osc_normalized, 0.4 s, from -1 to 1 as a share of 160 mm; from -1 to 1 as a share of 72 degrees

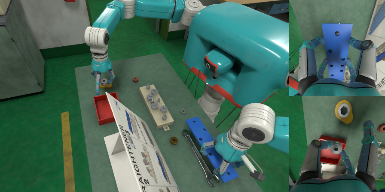R 542 -261 110, 0 -1 -100, -69 72 -1, 25, tips 0 -20 122, 81 0 120, 0 18 123, -79 0 121. L 391 265 118, 0 -1 -100, 85 52 0, 72, tips 0 43 123, 42 0 123, 0 -43 123, -42 0 123. Base. Camera 724 286 640, -40 -53 -75, -83 56 5

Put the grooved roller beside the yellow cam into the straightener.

[-0.412, 0.406, -0.007, 0.001, -0.005, -0.287, 0.83, 0.000, 0.000, 0.000, -0.015, 0.000, 0.006, 0.000, 0.000, 0.000, 0.010, 0.000, -0.002, 0.000, 0.000, 0.000, 0.000, 0.000, 0.000, 0.09, 0.000, 0.000, 0.000, 0.000, -0.006, 0.000, -0.006, 0.000, 0.000, 0.000, 0.000, 0.000, 0.000, 0.000, 0.000]
